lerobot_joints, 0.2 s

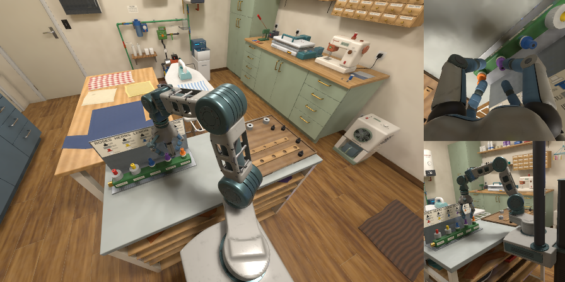R joints 19 -49 12 102 0 66 24, 535 126 148, 0 0 -100, 100 9 0, 53, tips 0 -36 157, 36 0 158, 0 36 157, -36 0 158. Torso joints 590. Base. Head -23 46. Camera 14 131 704, 64 -27 -72, -39 -92 0
{"j1.pos": 19.5, "j2.pos": -49.3, "j3.pos": 11.9, "j4.pos": 101.7, "j5.pos": 0.1, "j6.pos": 66.2, "j7.pos": 24.3, "grip.pos": 33, "thumb_x.pos": 0.0, "thumb_y.pos": -36.1, "thumb_z.pos": 157.1, "index_x.pos": 36.2, "index_y.pos": 0.0, "index_z.pos": 157.8, "middle_x.pos": 0.0, "middle_y.pos": 36.1, "middle_z.pos": 157.3, "ring_x.pos": -36.3, "ring_y.pos": 0.0, "ring_z.pos": 157.8, "t1.pos": 590.4, "forward.pos": 0.0, "left.pos": 0.0, "turn_left.pos": 0.0, "pan.pos": -22.9, "tilt.pos": 45.8}

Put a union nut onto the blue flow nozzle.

{"j1.pos": 25.3, "j2.pos": -49.0, "j3.pos": 9.2, "j4.pos": 105.6, "j5.pos": -0.1, "j6.pos": 65.0, "j7.pos": 14.7, "grip.pos": 33, "thumb_x.pos": 0.0, "thumb_y.pos": -35.6, "thumb_z.pos": 157.0, "index_x.pos": 36.6, "index_y.pos": 0.0, "index_z.pos": 157.7, "middle_x.pos": 0.0, "middle_y.pos": 36.0, "middle_z.pos": 157.3, "ring_x.pos": -36.4, "ring_y.pos": 0.0, "ring_z.pos": 157.7, "t1.pos": 590.4, "forward.pos": 0.1, "left.pos": 0.0, "turn_left.pos": 0.0, "pan.pos": -22.9, "tilt.pos": 45.8}
